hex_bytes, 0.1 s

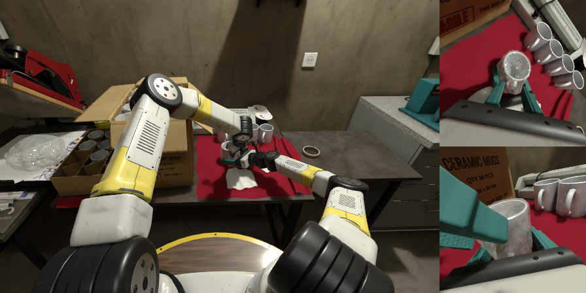R 49 677 879, -73 36 58, 62 0 79, 83. L 82 599 819, -1 82 57, 80 -33 49, 43. Camera 1420, 0 57 82, 100 0 0

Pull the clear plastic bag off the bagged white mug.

800800800800800800261800800800800800800F83
